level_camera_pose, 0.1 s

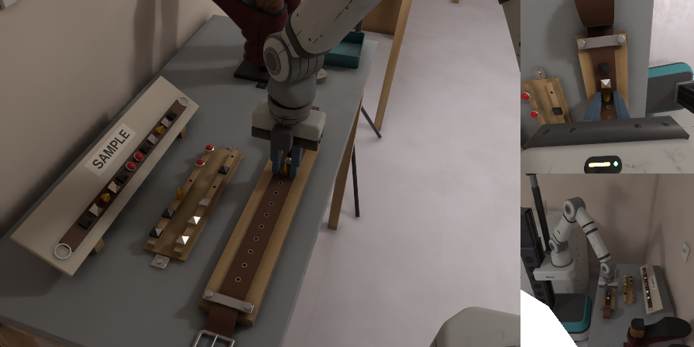R 49 550 584, -1 100 1, 94 1 -33, 22. Camera 586, 1 70 72, 100 -1 0
R512637396499600501594501467022

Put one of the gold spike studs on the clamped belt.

R512638396499600501594501467027
